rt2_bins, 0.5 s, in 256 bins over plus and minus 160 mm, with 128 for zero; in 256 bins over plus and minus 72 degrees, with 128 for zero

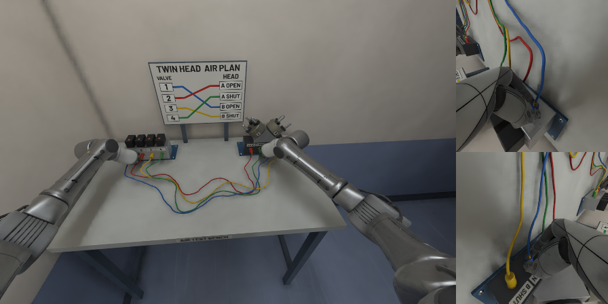R 809 -359 899, 78 -33 -53, 9 90 -42, 1, tips 17 38 134, 17 63 136, 7 49 68, -11 46 60. L 883 328 899, 83 16 -54, 10 90 43, 2, tips 16 -38 134, 17 -63 136, 7 -49 68, -11 -46 60. Base. Camera 138 -16 1482, 76 -14 -64, -18 -98 0

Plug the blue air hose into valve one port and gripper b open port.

0 125 128 129 128 128 128 255 128 128 128 128 128 128 128 128 128 128 128 128 124 128 129 128 128 128 255 127 128 128 128 128 128 128 128 128 128 128 128 128 128 128
